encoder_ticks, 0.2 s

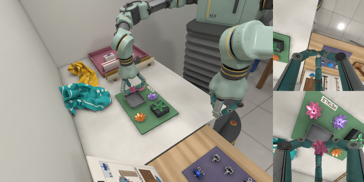R joints 85 24 -91 73 -126 103 121, 593 -147 88, 0 0 -100, 24 97 0, 40, tips 0 -28 133, 24 14 133, -24 14 133. L joints 84 42 -80 98 -134 119 140, 518 229 151, 0 0 -100, -57 82 0, 11, tips 0 13 146, 12 -7 146, -12 -7 146. Torso joints 361. Base. Camera 902 329 562, -43 -62 -65, -74 66 -14
3012,2322,1009,2884,613,3216,3428,40,0,-28,133,24,14,133,-24,14,133,3006,2525,1136,3160,525,3400,3638,11,0,13,146,12,-7,146,-12,-7,146,361,0,0,2048

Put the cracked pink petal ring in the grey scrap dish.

2981,2318,1011,2862,609,3188,3424,25,0,-25,132,20,12,131,-20,12,131,3006,2525,1136,3159,525,3400,3637,0,-1,7,143,6,-4,143,-4,-2,142,361,0,0,2048
